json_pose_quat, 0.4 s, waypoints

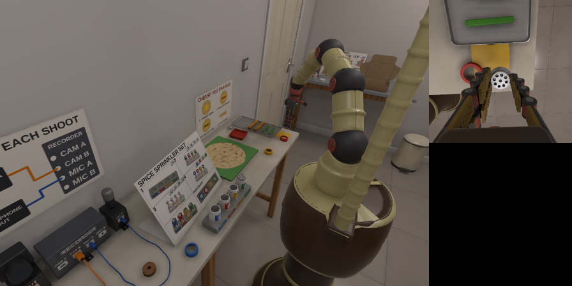R 401 -594 954, 1 -1 -100, -1 -100 1, 31. Base. Camera 50 836 1695, 46 -70 -55, -83 -56 1
{"arm": {"position": [0.401, -0.594, 0.954], "rotation": [0.007, 1.000, -0.004, 0.005], "gripper": 0.031}, "base": [0.000, 0.000, 0.000]}

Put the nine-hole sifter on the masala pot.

{"arm": {"position": [0.402, -0.453, 0.974], "rotation": [0.000, 1.000, 0.019, 0.002], "gripper": 0.000}}
